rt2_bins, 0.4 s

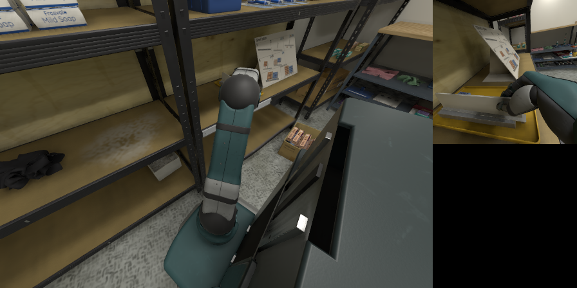R 355 -669 699, 70 -34 -63, -41 -91 4, 0, tips 15 42 124, 20 54 125, 5 55 125. Base. Head -54 49. Camera -14 110 1129, 39 -53 -75, -81 -59 0

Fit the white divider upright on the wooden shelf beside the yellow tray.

0 124 136 147 128 128 128 254 128 128 128 128 128 128 128 128 128 128 128 128 128 128
